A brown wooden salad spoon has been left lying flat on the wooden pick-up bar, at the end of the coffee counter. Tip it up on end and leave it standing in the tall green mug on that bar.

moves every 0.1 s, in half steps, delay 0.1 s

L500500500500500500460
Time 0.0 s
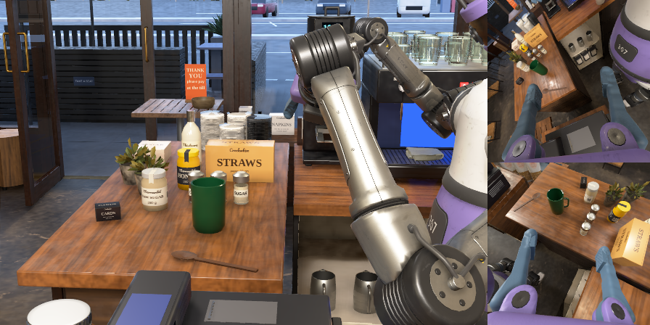C515 R544564646431568474480517597100e637584671 L533552501514555582593521470100e551583412

L493502507500498500500
L482504518498494498500
L466508536496488497500
L448516555493480495500
L435522564493472491500
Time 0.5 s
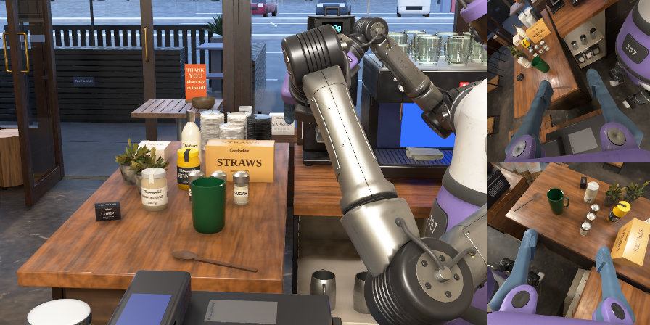C515 R544564646431568474480516597100e637584671 L527553507510557582595519476060e549582415

L432528569491466489500
L430534569489462489500
L430538569489460489500
L431542567489456489500
L433546564487454490500
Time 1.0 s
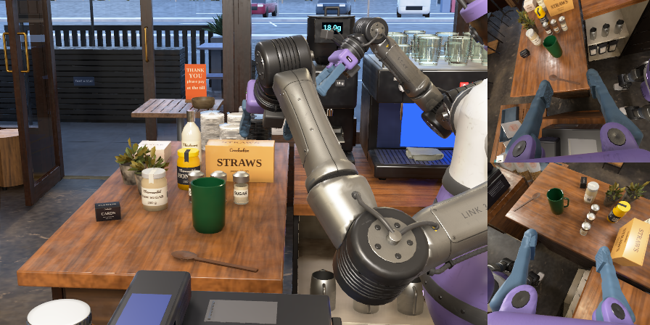C515 R544564646431568475480516597100e637584671 L510561524492564577600508503060e540578427

L435550562486454488500
L437554560486454488500
L438560558486454488500
L440564555486454488500
L442568551486454488500
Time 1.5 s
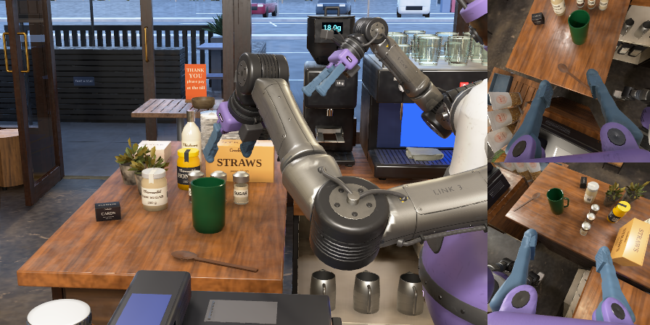C515 R544564646431568475480516597100e637584671 L491577543471577557588498547060e533574444

L445570549487454490500
L449576546489456489500
L453580542489460489500
L456584537489462489500
L460588535491464491500
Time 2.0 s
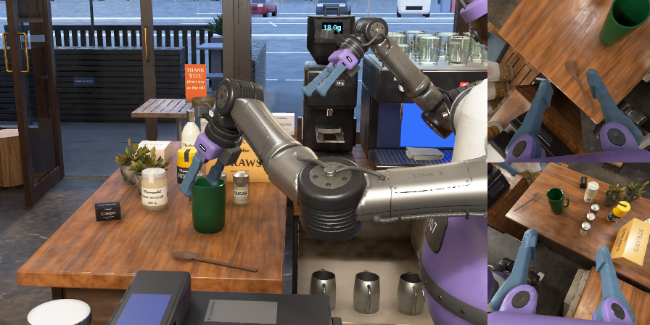C515 R544564646431568475480516597100e637584671 L476598555462586533562497578060e531573466

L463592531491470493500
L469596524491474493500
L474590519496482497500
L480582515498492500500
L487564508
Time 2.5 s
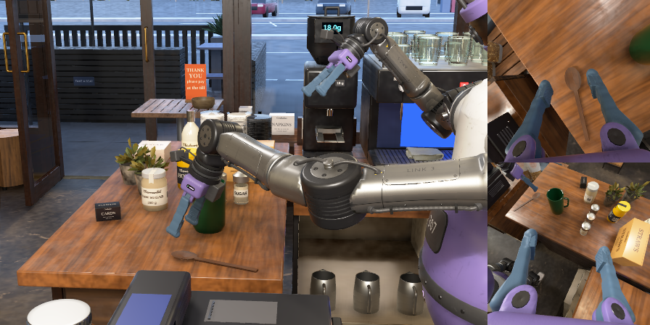C515 R544564646431568475480516597100e637584671 L467622562462591518543500590060e535577487

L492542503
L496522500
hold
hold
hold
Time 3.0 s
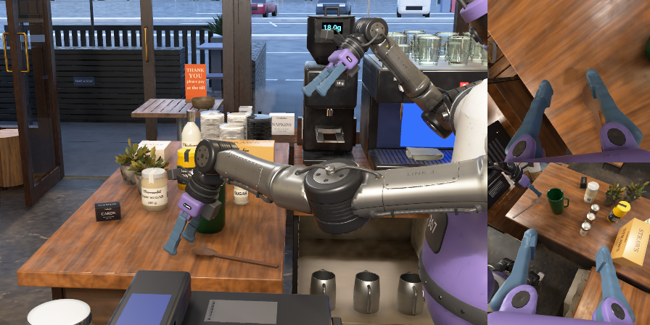C515 R544564646431568474480517597100e637584671 L466630563462591518542500591060e538580491

hold
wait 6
L511498505
L521496510500498498500
L536492514
L551488520500500496500
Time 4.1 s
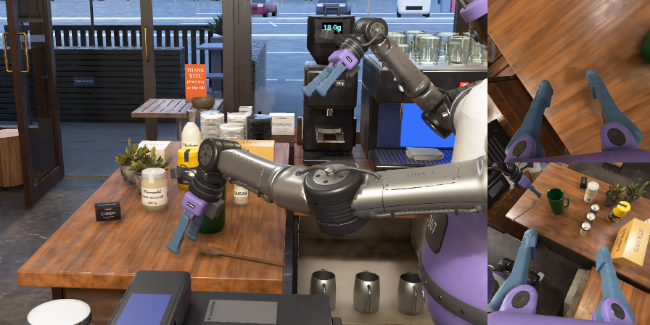C515 R544564646431568474480517597100e637584671 L468630564462591517542500591060e537580490

L553494522e500512500
L545502521498500496500
L526510513
L509512507500500498500
L500510502
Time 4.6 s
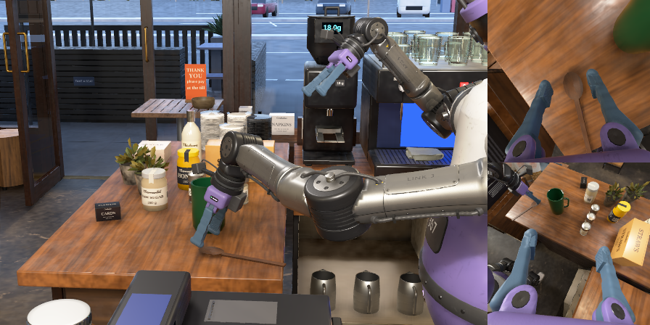C515 R544564646431568474480517597100e637584671 L480629569464592516542500591060e538583490

hold
hold
hold
L502502500
L504506498
L505508495
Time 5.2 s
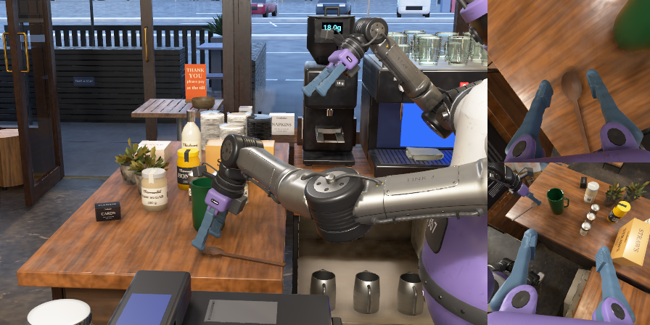C515 R544564646431568474480517597100e637584671 L480631569465592517542500591060e538583490

L505508495
L508508497
L506510497
L502510498
L500510500
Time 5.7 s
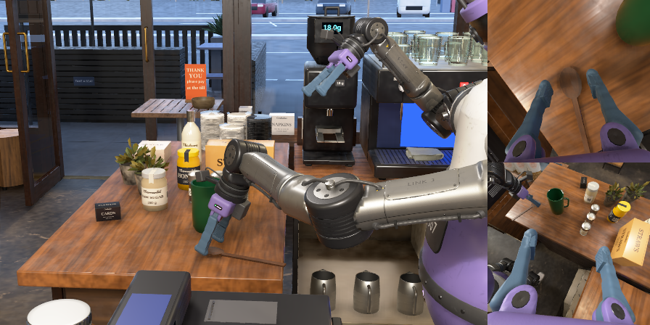C515 R544564646431568474480517597100e637584671 L482633568464592516542500591060e538585488

L500510500
L500510500
L500510500
L500510500
L500508500
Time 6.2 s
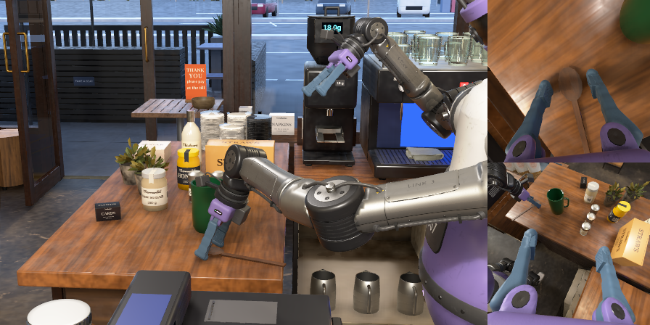C515 R544564646431568474480517597100e637584671 L482636568464592516542500591060e538586488

L500512500
L500500500
hold
hold
hold
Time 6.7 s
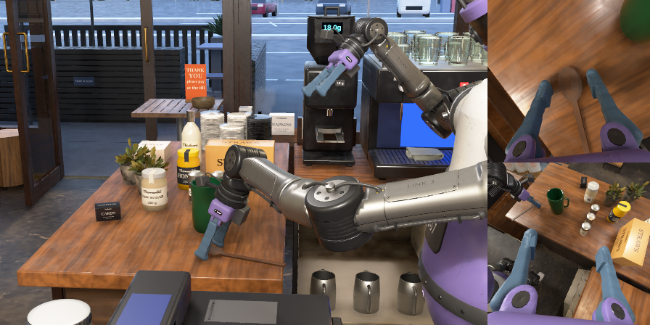C515 R544564646431568474480517597100e637584671 L482636568464592516542500591060e538586488

hold
hold
L500504500
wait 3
L500506500500500498490
L500506500500500498490
L500504500500500500490
hold
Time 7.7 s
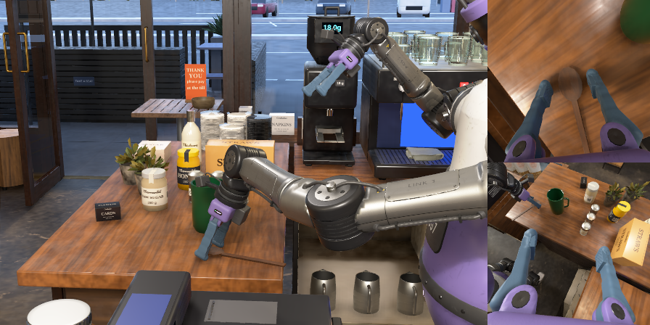C515 R544564646431568474480517597100e637584671 L482636568465592516542500591055e538586489

L498506500500500500484
hold
hold
hold
L498496500500500500495
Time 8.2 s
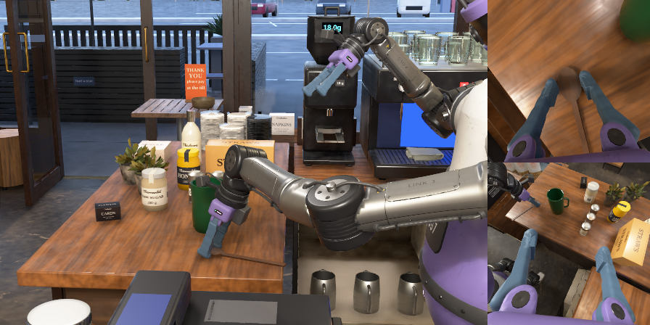C515 R544564646431568474480517597100e637584671 L482636568464592516542500591038e538586489

L498482504
L497454510504502503500
L496426519509506509500
L493408525516510514500
L492402531520512520500
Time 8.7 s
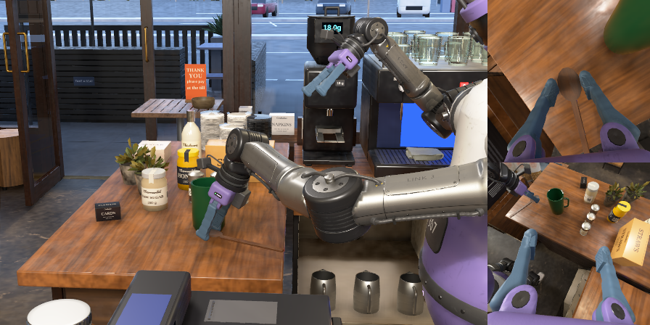C515 R544564646431568474480517597100e637584671 L481624572461589522544498590038e537583488

L492402533523514521500
L492406537523514523500
L492412537523514523500
L492416537523516525500
L492422537525516523500
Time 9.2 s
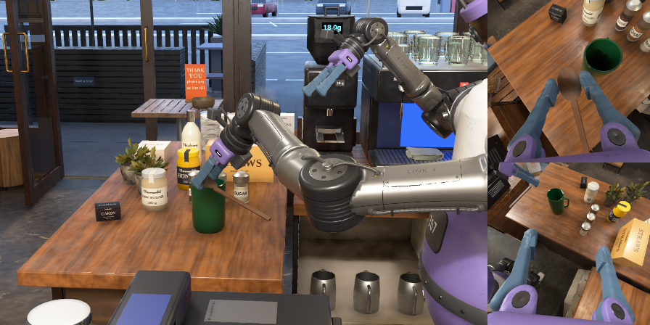C515 R544564646431568474480517597100e637584671 L479598581448572545557490581038e534576483

L492426537525514523500
L492432537523514523500
L494436537523516525500
L494438537525516525500
L494444537525514523500
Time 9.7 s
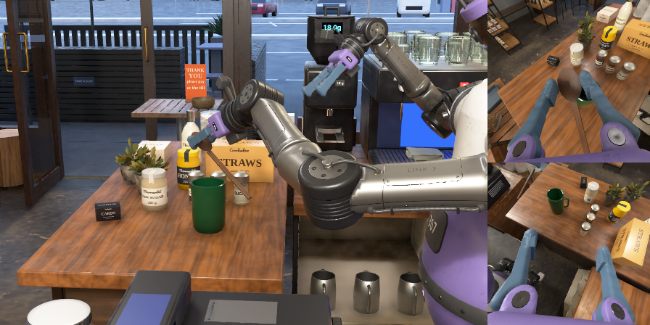C515 R544564646431568474480517597100e637584671 L477580591442550565570488571038e534574482

L494448537525514523500
L494452537525514523500
L494458535523514523500
L494464535523514525500
L496468535525516525500
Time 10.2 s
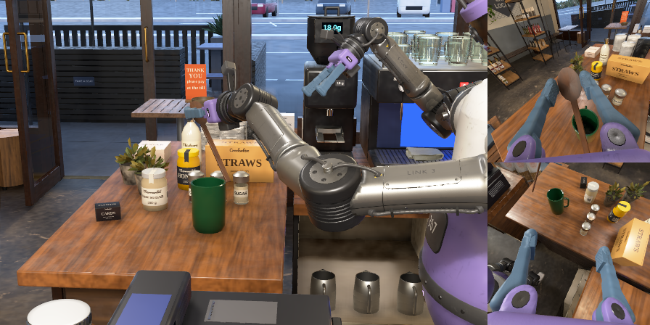C515 R544564646431568474480517597100e637584671 L475565602445517582582491556038e535576485

L496472535525516523500
L496480533523514521500
L497488529520512520500
L499494522516508516500
L498498514509506509500
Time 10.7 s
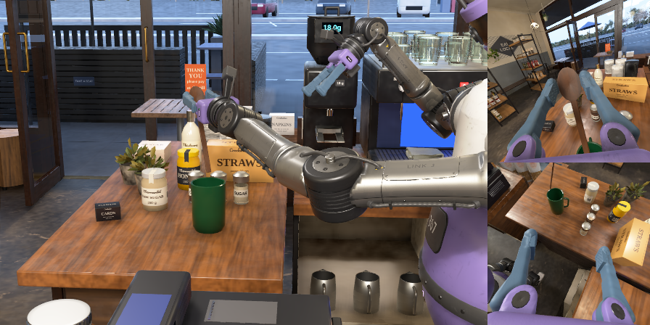C515 R544564646431568474480517597100e637584671 L474560611456488589590498544038e537575491

L499500508504504503500
L500500502
hold
hold
hold
L500510500498500500500
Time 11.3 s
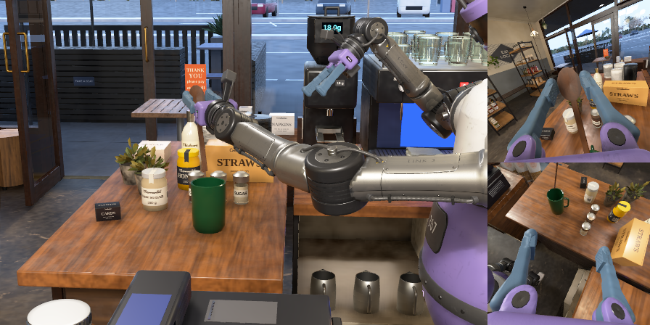C515 R544564646431568474480517597100e637584671 L474560612458484590591499542038e537574494

L500522502496500498500
L500540502494500497500
L502556502492500497500
L500564502492500497500
L500564502492500497500
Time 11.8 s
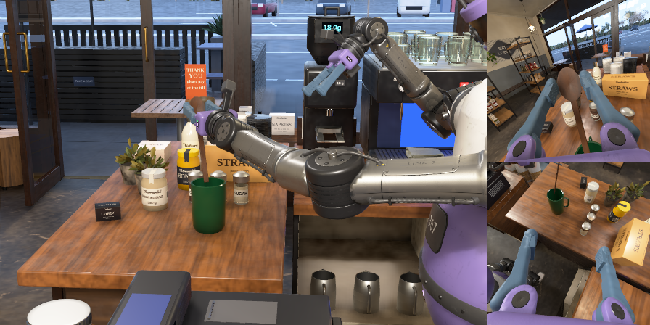C515 R544564646431568474480517597100e637584671 L474568612458489590591500542038e538576494

L500564502492500497500
L498564502494500497500
L498560502494500499500
L500556502
L500546500498500498500
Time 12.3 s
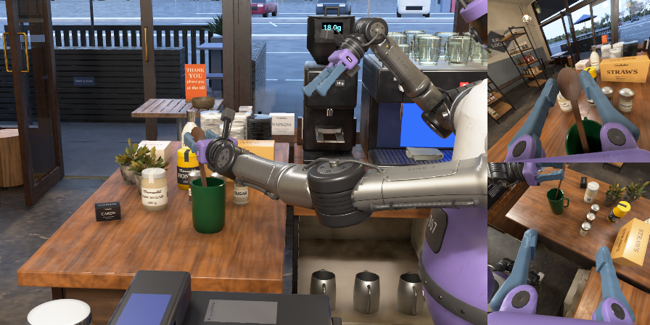C515 R544564646431568474480517597100e637584671 L474586613458496591591501542038e539580495

L498534500498500498500
L498522502
L500512502
L500506500
hold
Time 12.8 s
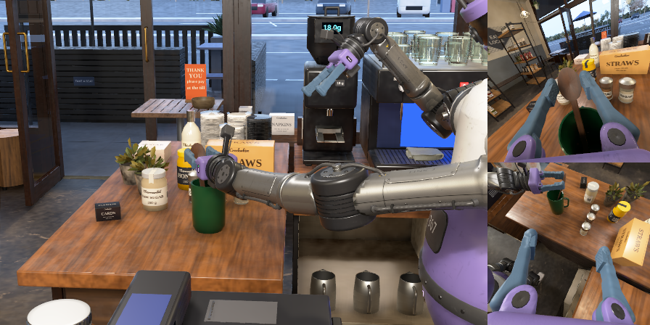C515 R544564646431568474480517597100e637584671 L474594613458498591591501542038e541582498

hold
hold
L500500500500500500526
hold
hold
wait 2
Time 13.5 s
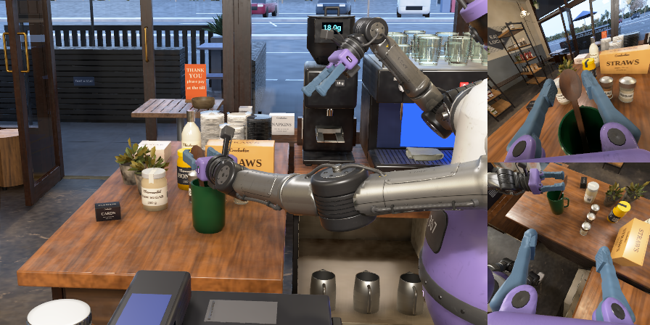C515 R544564646431568474480517597100e637584671 L474594613458498591591501542044e541583498

hold
L503498494
L508492483
L514480466
L524464449
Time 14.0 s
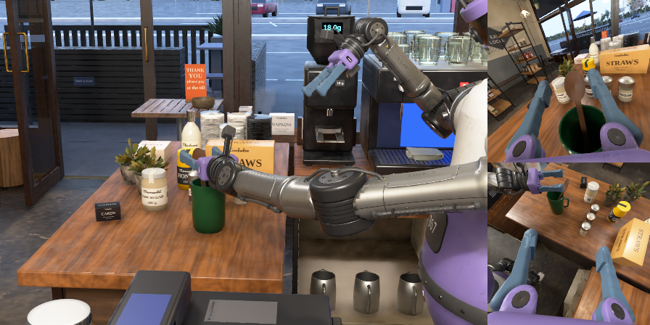C515 R544564646431568474480517597100e637584671 L474594612458498591591501542064e540584494

L529450436
L530440434e495536422
L529440440e494518434
L524444451500500500500e496506446
L520456463e496498462
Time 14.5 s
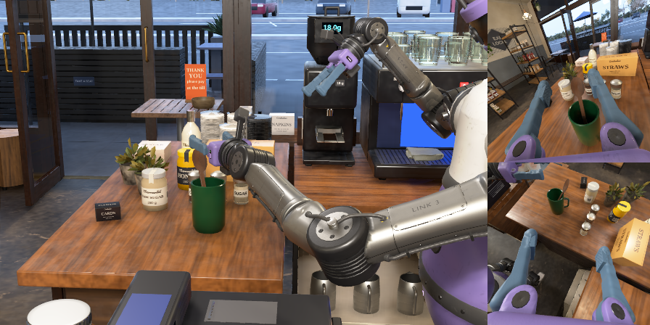C515 R544564646431568474480517597100e637584671 L482580596458498591591501542064e538595474

L513472476
L507486489
L502494498
L500498500
hold
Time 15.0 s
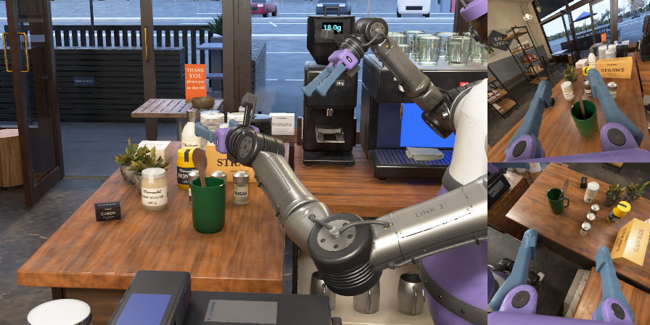C515 R544564646431568474480517597100e637584671 L485573589458498591591501542064e537595468

hold
hold
hold
hold
hold
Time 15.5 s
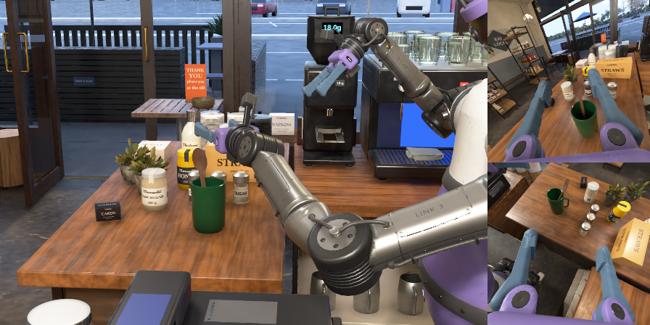C515 R544564646431568474480517597100e637584671 L485573589458498591591501542064e537595468

hold
hold
hold
hold
hold
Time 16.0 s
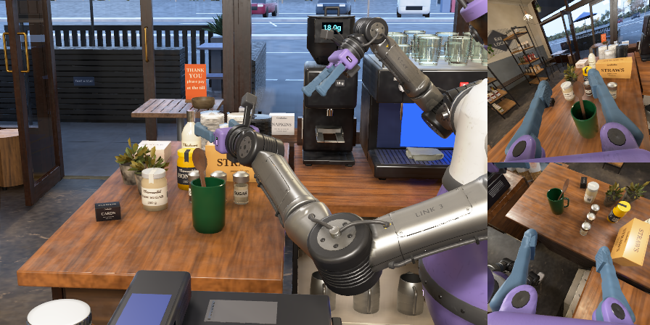C515 R544564646431568474480517597100e637584671 L485573589458498591591501542064e537595468

done
